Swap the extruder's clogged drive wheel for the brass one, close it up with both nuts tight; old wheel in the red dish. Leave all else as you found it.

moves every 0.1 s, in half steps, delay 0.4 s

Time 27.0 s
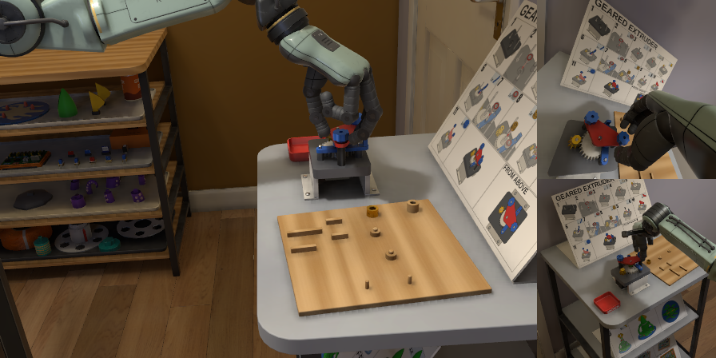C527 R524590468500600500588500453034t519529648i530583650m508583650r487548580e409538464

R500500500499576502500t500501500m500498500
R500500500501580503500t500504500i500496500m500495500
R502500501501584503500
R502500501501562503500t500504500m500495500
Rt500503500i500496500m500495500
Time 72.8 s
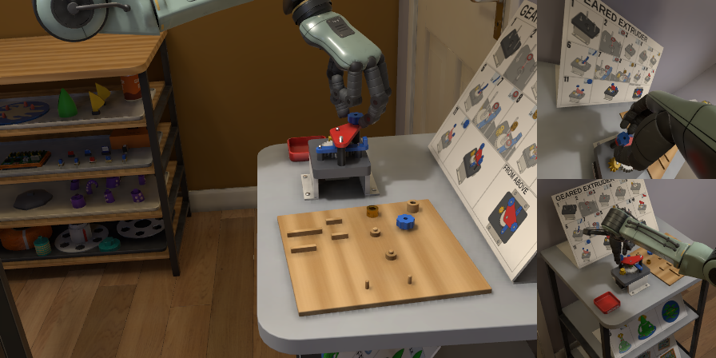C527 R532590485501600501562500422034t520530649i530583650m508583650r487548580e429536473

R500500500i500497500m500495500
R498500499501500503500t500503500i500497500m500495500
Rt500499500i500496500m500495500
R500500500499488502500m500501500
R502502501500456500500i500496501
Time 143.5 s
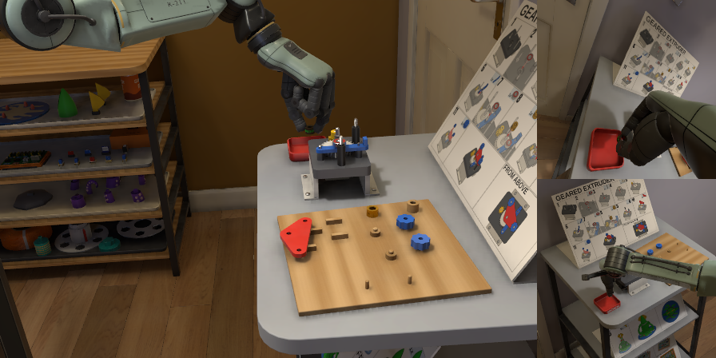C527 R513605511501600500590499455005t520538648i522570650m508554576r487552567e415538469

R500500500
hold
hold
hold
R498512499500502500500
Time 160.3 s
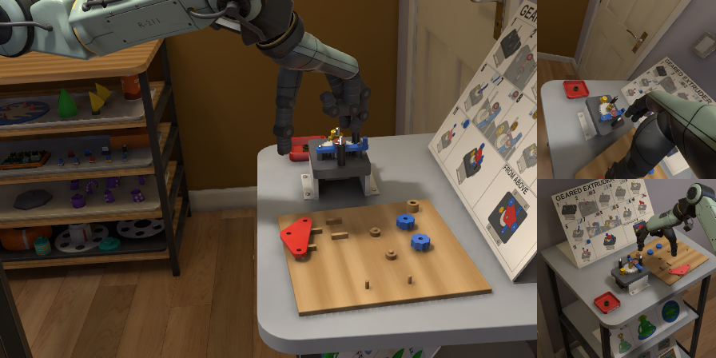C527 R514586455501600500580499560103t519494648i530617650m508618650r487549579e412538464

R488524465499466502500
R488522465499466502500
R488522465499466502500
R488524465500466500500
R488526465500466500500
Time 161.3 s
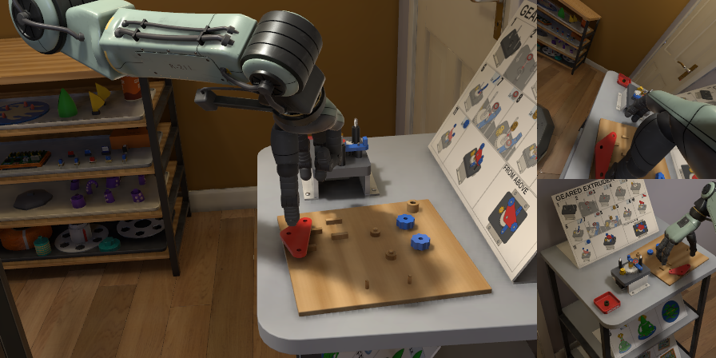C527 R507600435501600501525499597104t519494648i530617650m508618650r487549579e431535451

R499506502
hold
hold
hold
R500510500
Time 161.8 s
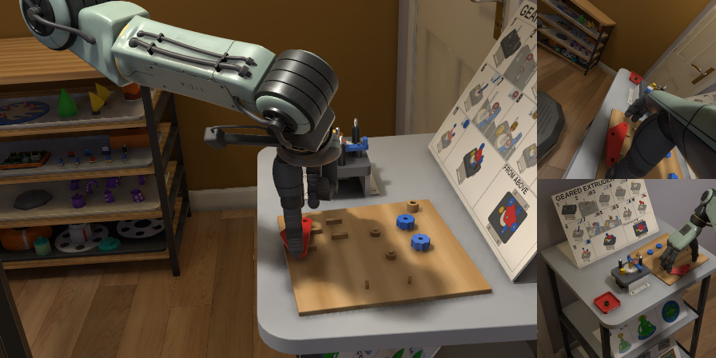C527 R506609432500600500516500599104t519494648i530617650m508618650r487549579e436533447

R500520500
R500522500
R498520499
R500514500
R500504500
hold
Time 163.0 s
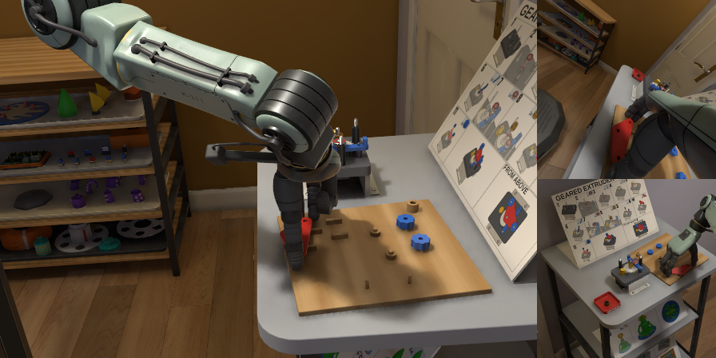C527 R506614433500600500516500599103t519495649i530617650m508617650r487549579e437533446

Rt500503500i500499500m500499500
Rt500507501i500498501m500498500r500500499
Rt500512501i500496501m500496500r500500496
Rt501513501i500494501m500495500
Ri499493500m501494500r500500496
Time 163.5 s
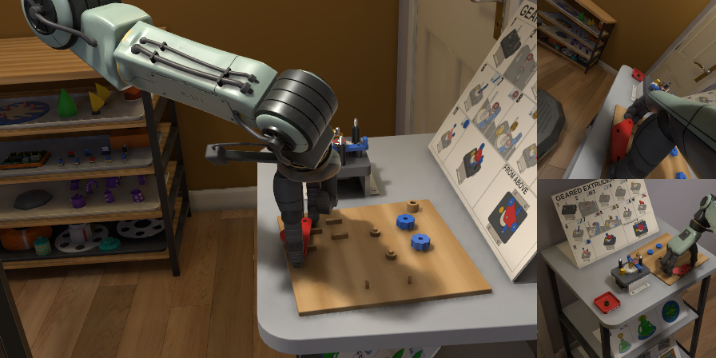C527 R506614433500600500516500599090t519501648i531610650m508611650r487549579e437533446

Rm501493500r500500497
Rr500500497
Rr500500497
Rr500501497
R500498500
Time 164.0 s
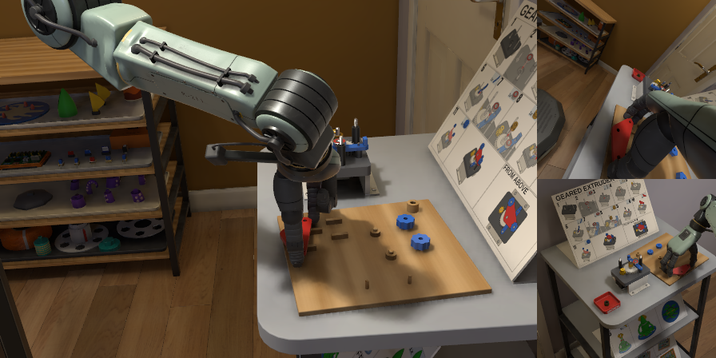C527 R506614433500600500516500599088t520503649i531610650m507611650r487549575e437533446

R500490500m501494500r500501497
R500476500
R500456500
R500438500r499501498
R502422505
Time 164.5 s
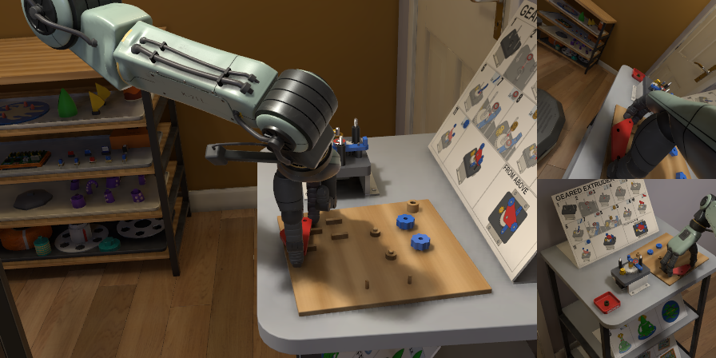C527 R506614433500600500516500599088t520503649i531609650m508610650r487549571e437533446

R505414512500502500500
R516426530502506501500
R526446552502508501500
R534470572502510501500
R539488584502514501500
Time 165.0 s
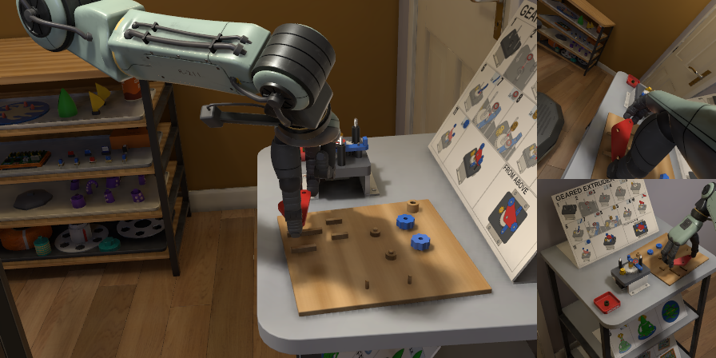C527 R506602433500600500516500599088t520503649i531609650m508610650r486551568e435534448

R542496587500516500500
R543496585501516498500
R543496585503516499500
R541498585503514499500
R537500574501512498500
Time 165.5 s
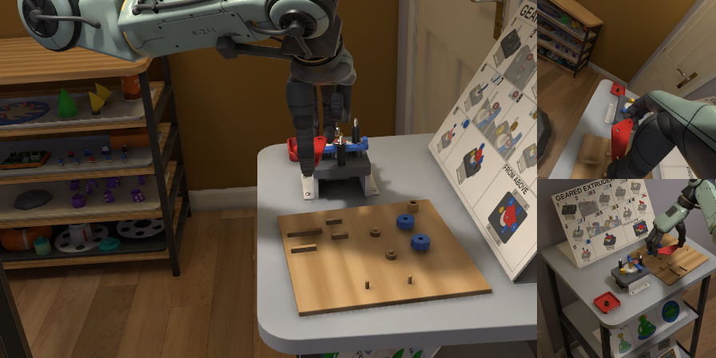C527 R514587448500600500525500597088t520503649i531609650m508610650r486551567e433535453

R527504558501510498500
R516510535
R506516514501504498500
R503512504
R500506500
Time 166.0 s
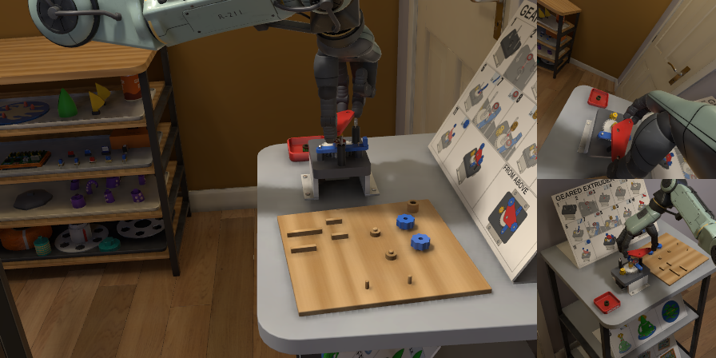C527 R525586471499600499538501593088t520503649i531609650m508610650r486551567e435535459

R500502500
R500502500501500498500
hold
R500500500
hold
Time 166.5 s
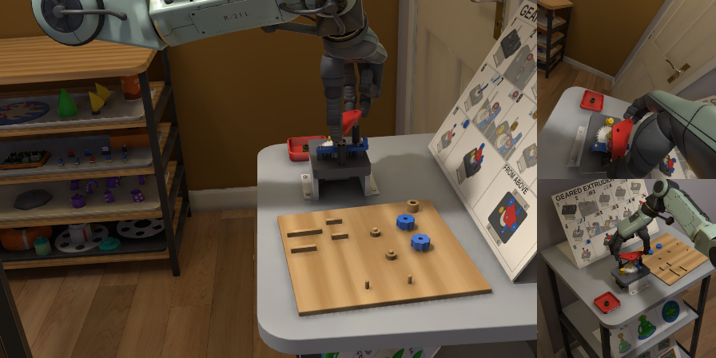C527 R527589476500600499541501591088t520503649i531609650m508610650r486551567e435535460

hold
R501502503
R501506503500498500500
R500510500
R501510498
R500508500
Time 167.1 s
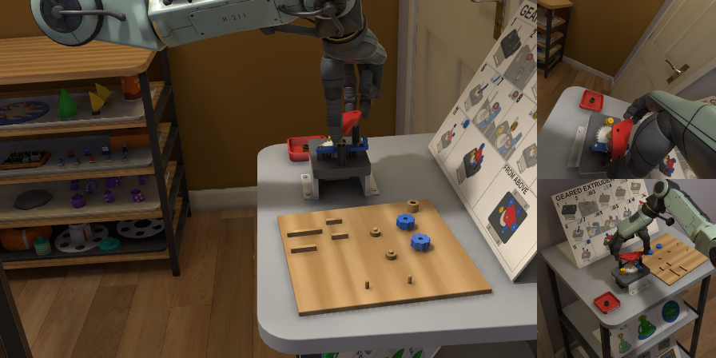C527 R527589476500600500541500591088t520503649i531609650m508610650r486551567e435535460

R500504500
hold
R500500500
hold
R500502500
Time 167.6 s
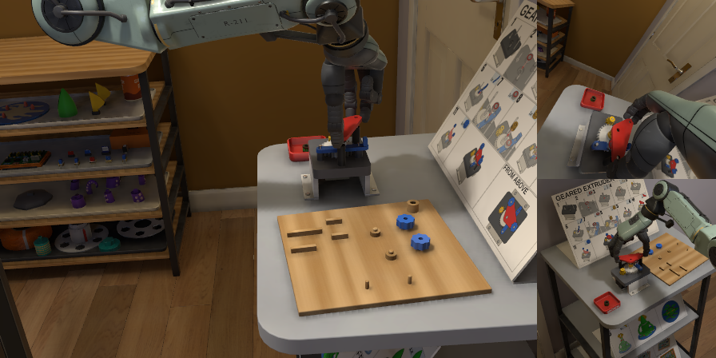C527 R527592476500600500540500592088t520503649i531609650m508610650r486551567e435535460

R500506500
R500508500
R500510500
R500510500t500509501i498496501m501496500r500501500
Rt500503500i499499500m500499500r500501500
Rt500499500i501500500m500501500r500499500
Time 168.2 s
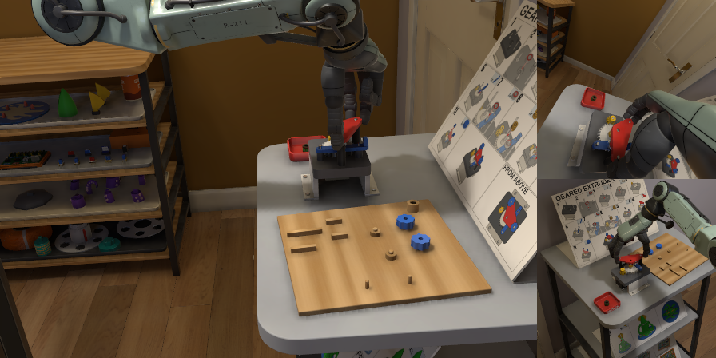C527 R527593476500600500540500592088t520503649i531609650m508610650r486551567e435535460

Ri500501500r500499500
Ri500501500m500501500
Rt500499500m500501500
Rt500497500i500503500m500503500
Rt500495500i500505500m500505500r500499504
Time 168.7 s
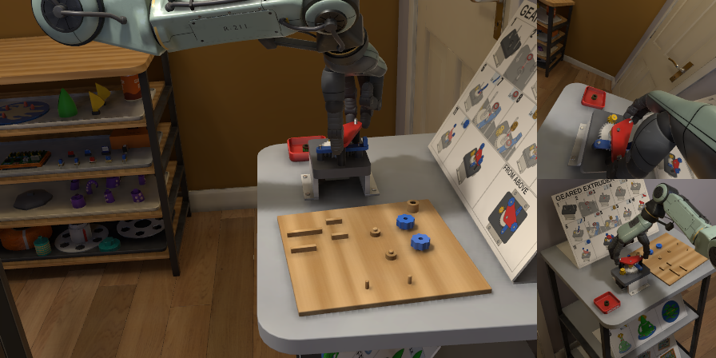C527 R527594476500600500540500592090t520502649i532610650m508612650r486551567e435535460

Rr501499506
Rt500498500i499502500m501501500r501498509
hold
Rr500499506
hold
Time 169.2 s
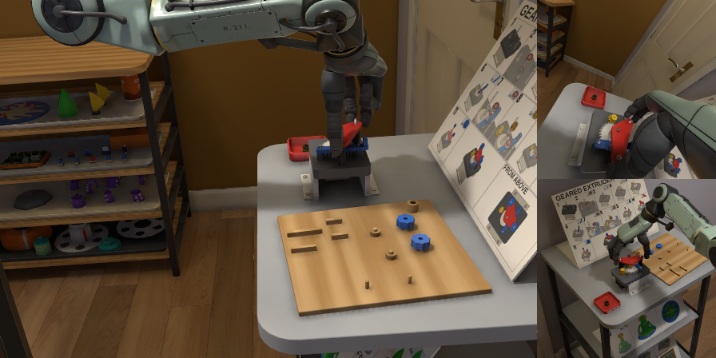C527 R527594476500600500540500592099t520497649i531615650m508616650r486550569e435535460

hold
R500488500r500500501
R500472500
R500460500
R500458496t500502500i500499500m500498500
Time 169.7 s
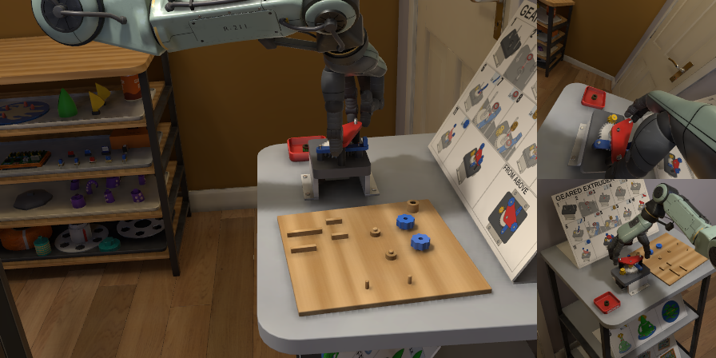C527 R527594476500600500540500592101t520496649i531616650m508616650r487548579e435535460

R505472485t500505500i500495500m500495500
R511492477501498503500t500508500i500492500m500492500
R515508474501496503500t500510500i500490500m500490500
R514512471500496500500t499511500i500489500m500489500
R512514470t499511500i500489500m500489500
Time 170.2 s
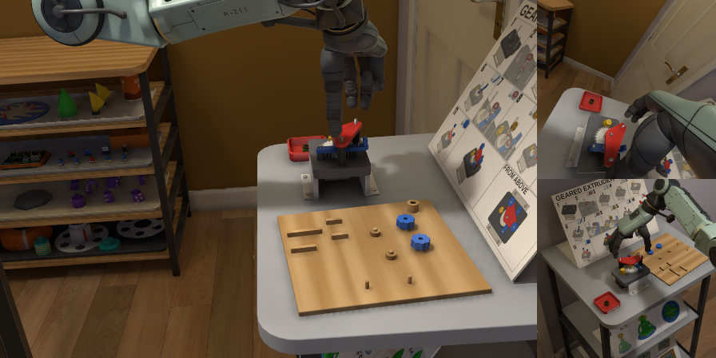C527 R527586475501600500540500592099t520497649i531616650m508615650r487548579e435535460

R514514471500498500500t500511500i500489500m500489500
R512514470500496500500t500510500i500489500m500489500
R514512471t500510500i500489500m500489500
R514514471498498499500t500509500i500489500m500489500
R514514471498496499500t500509500i500495500m500495500
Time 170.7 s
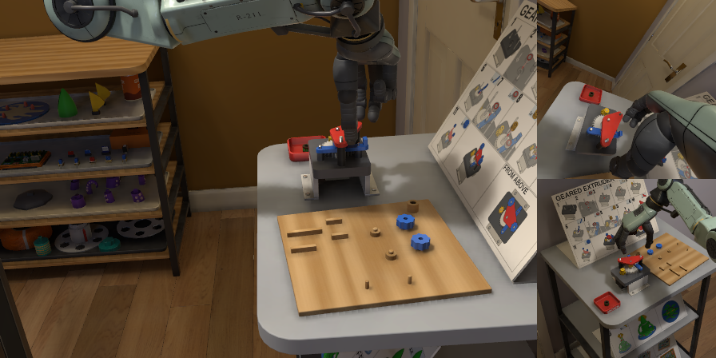C527 R531588468500600500538500593068t519512649i530599650m508599650r487548579e440533457

R511512472t500503500i500495500m500496500
R511512472500498500500t500503500m500498500
R514514471500498500500
R514514471500496500500t500506499i500497499m500496499r500500498
R514512471t500502500i501500500m500499500r500500501
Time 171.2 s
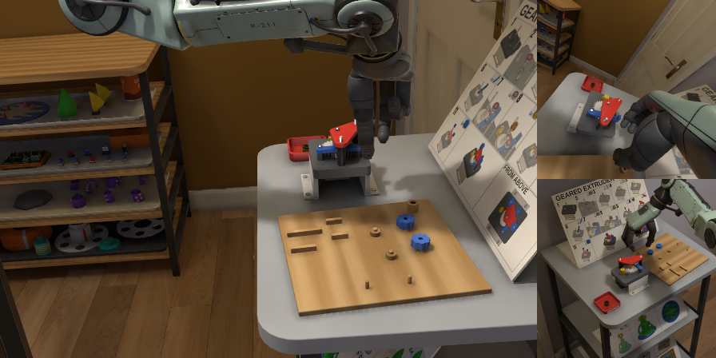C527 R535592459500600500534500594039t519527649i530585650m508585650r487548579e447531454

R512512470498498499500i500501500r500500501
R512514470498496499500m500502500
R514514471
R514514471500498500500
R513514473500498500500
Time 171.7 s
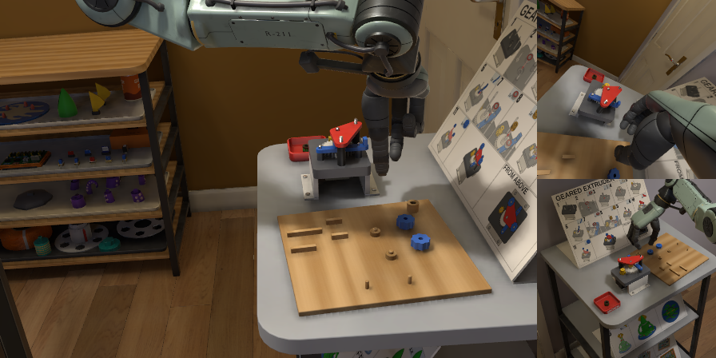C527 R539596451500600501532499595032t519531649i531582650m508581650r487548579e453527449

R512518475500498500500
R509522478498498499500
R506526483498498499500
R506530487
R505526494
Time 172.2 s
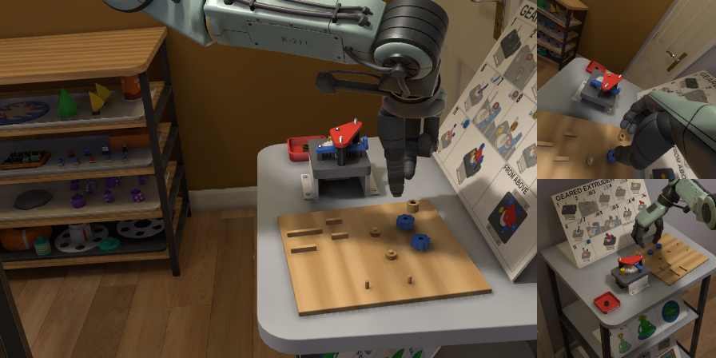C527 R543600444500600501530499596034t519530649i530583650m508583650r487548580e461522444

R501520498
R500514500
hold
hold
R500500500
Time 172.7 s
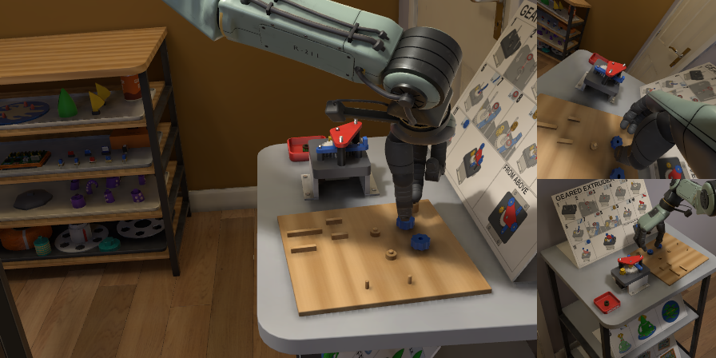C527 R544607440500600500528500596034t519530649i530583650m508583650r487548580e468516440

hold
R500500500
R500502500
R500510500
R500518500
R500524500500498500500
R500520500
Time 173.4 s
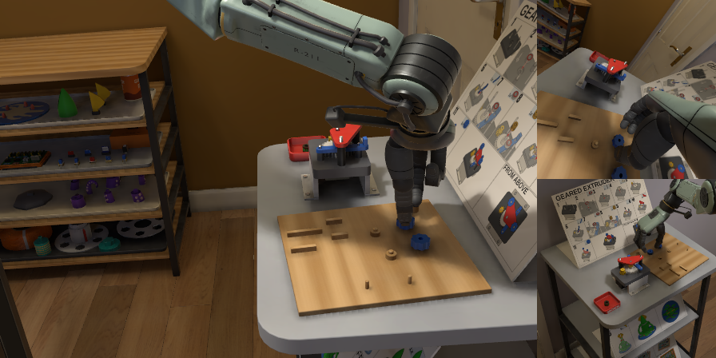C527 R544609440500600500528500596034t519530649i530583650m508583650r487548580e469515439

R500510500
hold
R497500501
Rt500503500i500498500m500499500
R500502500t500506500i500495500m500496500
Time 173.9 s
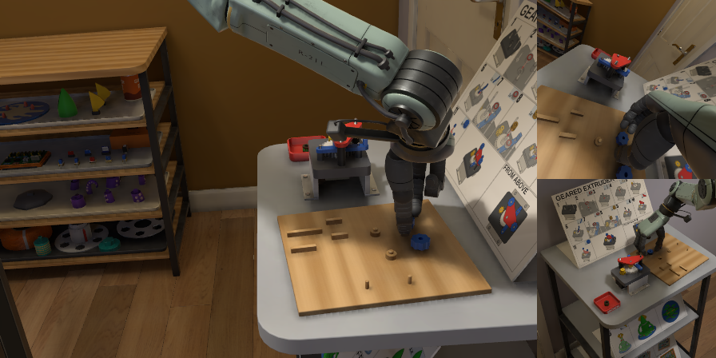C527 R544614440500600500528500596034t519530649i530583650m508583650r487548580e474511437

hold
Rt500505500i500495500m500496500
Rt500504500i500495500m500496500
Rt500505500i500495500m500496500
Rt500505500i500497500m500496500
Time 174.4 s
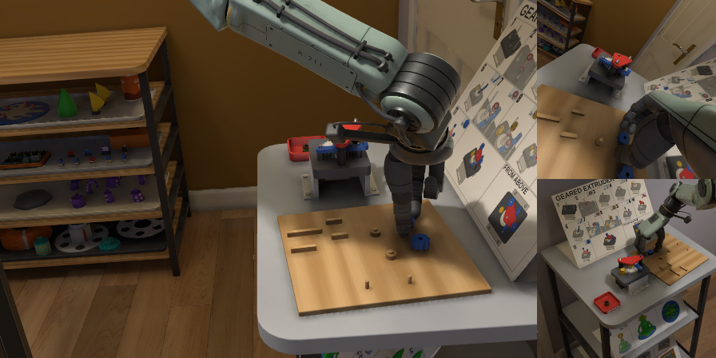C527 R544614440500600500528500596030t519532649i530581650m508582650r487548580e474510437

Rt500500499i500500499m500496500
Rt500504499i500497499m500499500
Rt501510497i499494498m500497498r500501497
Rt501516496i499492499m499496498r500500496
Rt501512497i499494499
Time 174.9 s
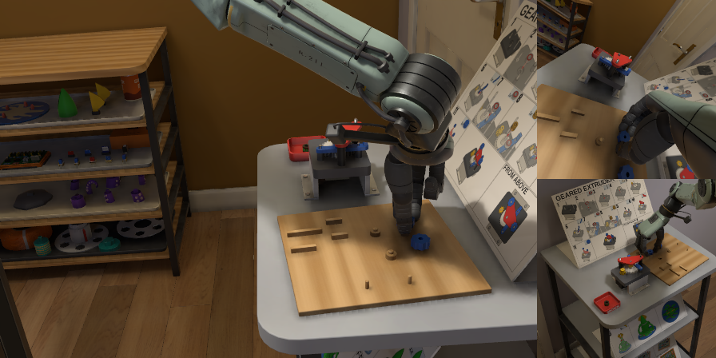C527 R544614440500600500528500596019t519537649i531575650m508576650r487548580e474510437

Ri499493498r500500497
Rt502511497r500500497
Rr500500497
Rt502512497r500500497
Rr500501497
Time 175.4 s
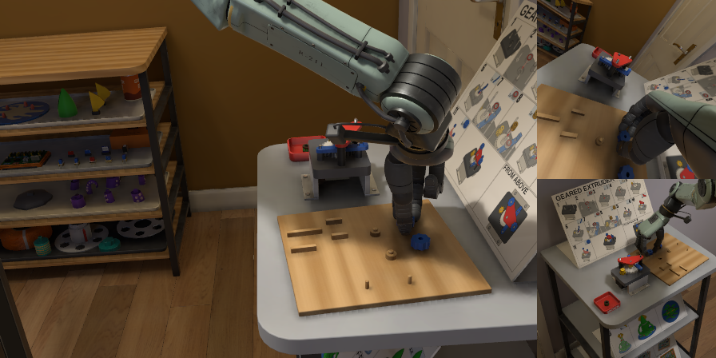C527 R544614440500600500528500596017t519539649i531575651m508575649r487548576e474510437

R500498500t502513496i499493498m500495498r500501497
R500486500i499492498r500501497
R499474502r500501497
R492468512500498500500t502514496
R485464522500494500500t502515496i498491497m500494498r500502499
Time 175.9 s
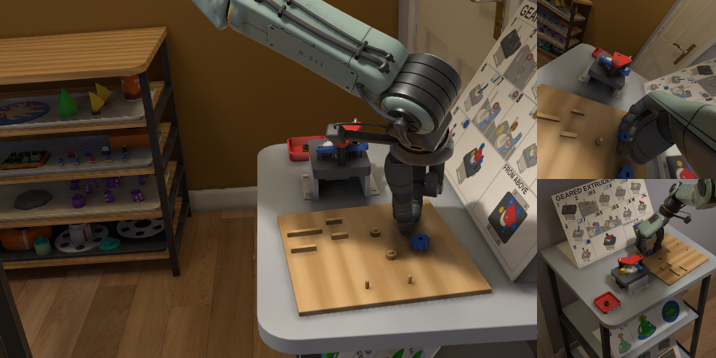C527 R544614440500600500528500596017t519539649i531575650m508575649r487549572e474510437

R476460531500490500500r500502499
R469454541501486503500
R466450548501484503500
R462444555502482501500
R455438560501482503500
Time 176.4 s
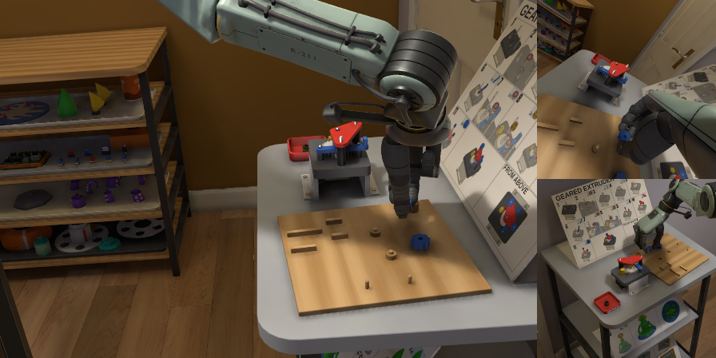C527 R543607442500600500526500597016t519539648i531575650m508575649r487551568e466518441

R454436562501480503500
R458440560501480503500
R466462548501484503500
R474488536503488504500
R485512522
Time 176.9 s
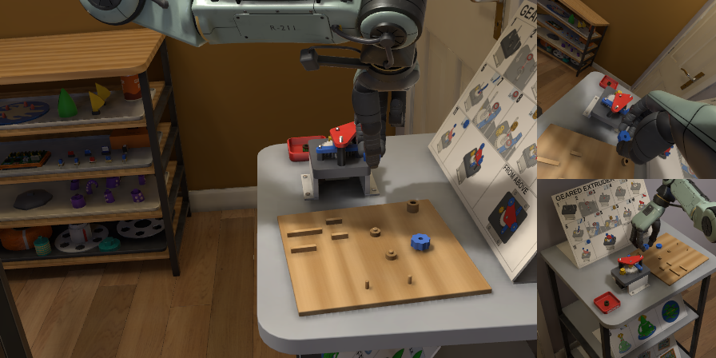C527 R534594454500600500512500599016t519539649i531574650m508575649r487552567e453528451

R496522509502498501500
R499518502
R500508500
R500502500
hold
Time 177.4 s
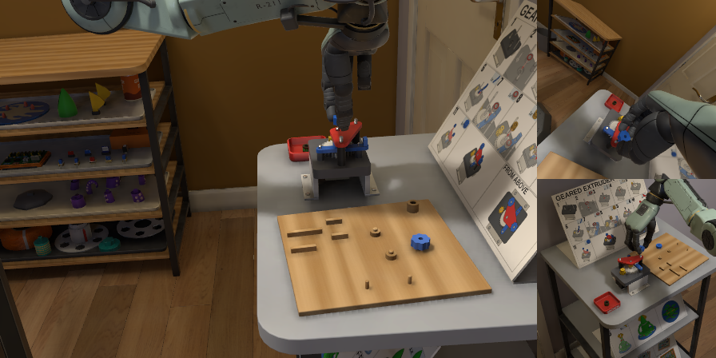C527 R524585467499600500498500600016t519539649i531574650m508575649r487552567e447531456

hold
R498502499
R498504499499500497500
R500506500
R500510500
R500512500t503515495i498491497
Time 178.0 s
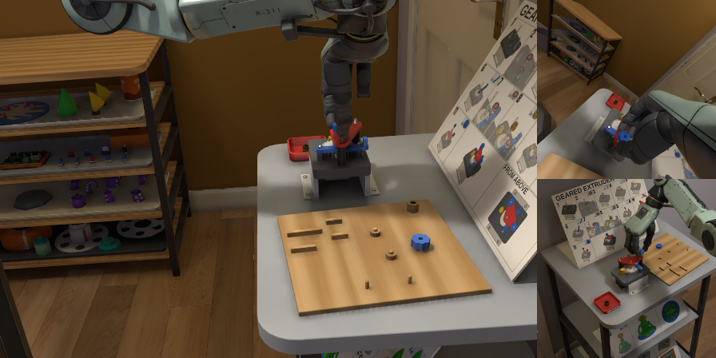C527 R524587467499600500498500600016t519539649i531574650m508575649r487552567e447531456

R500510500
R500506500
hold
hold
R498502499500540500500t504524492i498486496m500490496r500499501
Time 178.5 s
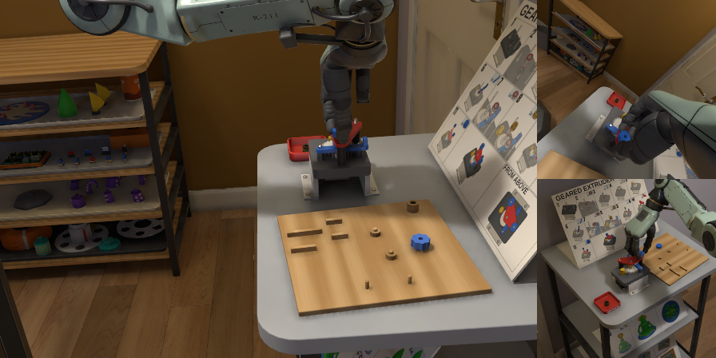C527 R524590467500600500498500600016t519539649i531575650m508575649r487552567e446531456

R498502499500580500500t506536485i497480493m499484493
R498500499500588500500
R498502499498584499500i496479492m499484493
R500502500498580499500r500501499
R500500500499574497500
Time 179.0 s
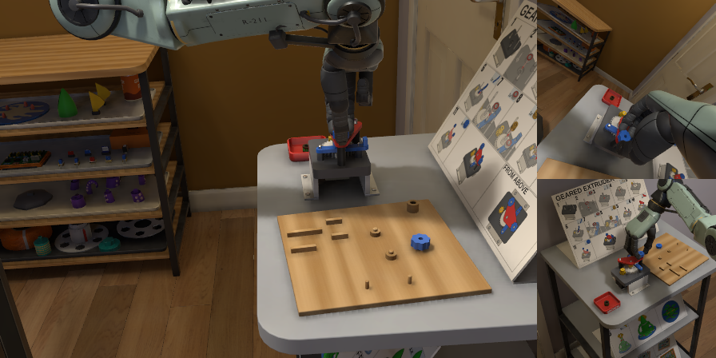C527 R524590467499600500519500598016t519540648i531575650m508574649r487552568e442532456

R500500500499568497500
R500500500498562499500
R501500498498556499500
R501500498499554497500
R501500498499552497500t503536484m500486493
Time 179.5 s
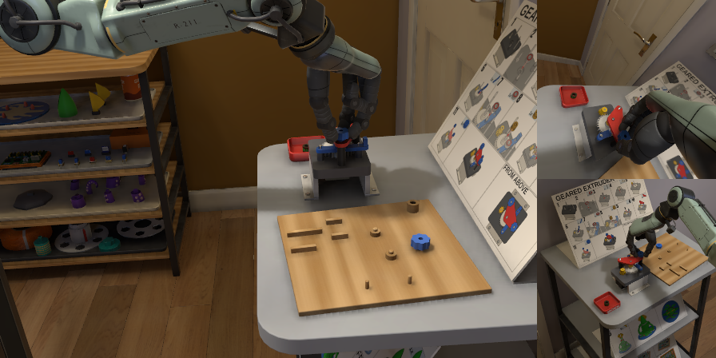C527 R523590467499600500577500563014t520540648i530575650m507573649r487552567e420538462

R501500498500550500500
R501500498500550500500
R503500499498550499500
R501500498498550499500
R502500496500552500500
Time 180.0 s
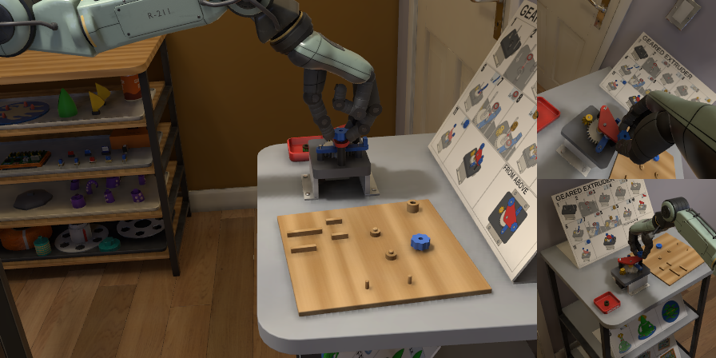C527 R523590468500600500599500513014t521540649i530575650m507572649r487552567e408538465

R504500497499554502500t502536485
R502500496497554501500
R502500496499558502500
R502502496499564502500
R502502496499568502500
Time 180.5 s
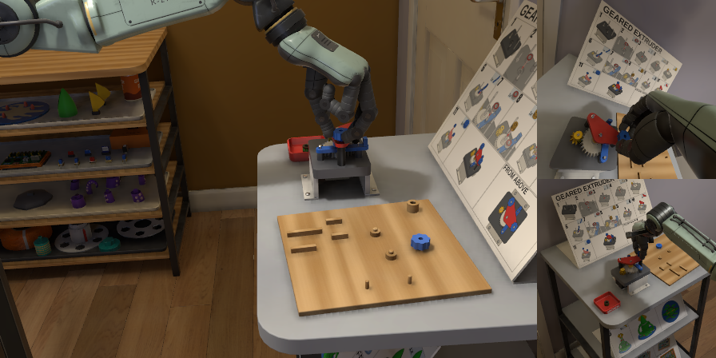C527 R523590468500600501592500460014t521540649i530574650m507572649r487552567e408538464

R502500496499572502500t503537484m500487494
R502502496498580504500
R500502496500582504500t502527490i498486495m500491496
R500500496500570504500t501508498i500496499m500497499
R500500496498552504500t501500500i500501500m500500499
